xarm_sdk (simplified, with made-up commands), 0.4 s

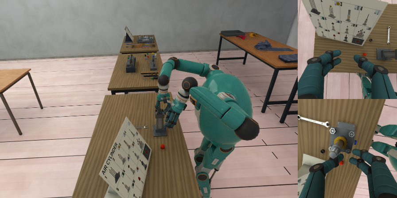R 382 118 201, 1 -2 -100, -92 -40 -1, 16, tips 0 -18 145, 12 20 147, -12 11 145. L 332 422 336, 42 8 -91, 16 -99 -2, 30, tips 0 24 146, 12 -23 147, -12 -23 147. Base. Camera 286 1203 940, 15 -85 -51, -99 -15 -3
right.set_servo_cartesian([382.4, 117.6, 201.2, -179.6, -1.2, -66.5])
right.set_gripper_position(110)
right.move_thumb(0.0, -17.8, 145.0)
right.move_index(11.5, 19.8, 146.5)
right.move_middle(-11.5, 11.5, 144.6)
left.set_servo_cartesian([332.0, 421.6, 336.3, -179.0, -25.1, 9.0])
left.set_gripper_position(204)
left.move_thumb(0.0, 24.2, 145.6)
left.move_index(11.5, -23.2, 146.6)
left.move_middle(-11.5, -23.0, 146.6)
base.move(0.0, 0.0, 0.0)

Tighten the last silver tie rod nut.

right.set_servo_cartesian([388.3, 117.6, 212.6, -179.7, -1.1, -74.5])
right.set_gripper_position(136)
right.move_thumb(0.0, -18.5, 145.3)
right.move_index(11.5, 18.9, 145.7)
right.move_middle(-11.5, 17.8, 146.2)
left.set_servo_cartesian([332.0, 421.7, 336.0, -179.0, -25.2, 9.0])
left.set_gripper_position(202)
left.move_thumb(0.0, 24.8, 145.8)
left.move_index(11.5, -23.3, 146.5)
left.move_middle(-11.5, -22.7, 146.7)
base.move(0.1, 0.1, 0.0)
